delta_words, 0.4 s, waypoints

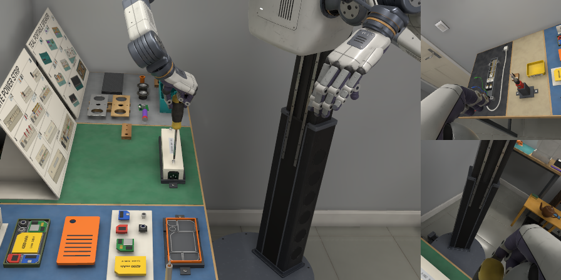R -29 607 1258, -7 97 25, 95 -1 32, 14, tips 15 27 124, 15 67 125, 6 45 63, -10 43 56, -22 41 51. L 273 380 865, 0 100 0, 78 0 62, 96, tips 15 12 123, 21 -106 124, 4 -106 125, -13 -107 122, -28 -104 102. Base. Camera 846, 5 49 87, 100 -10 0

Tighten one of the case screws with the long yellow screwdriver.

R left 1 down 10 away 2 cw 3 close 14t502524492i504475492m500500501r500499501l501500501 L right 0 B500500500
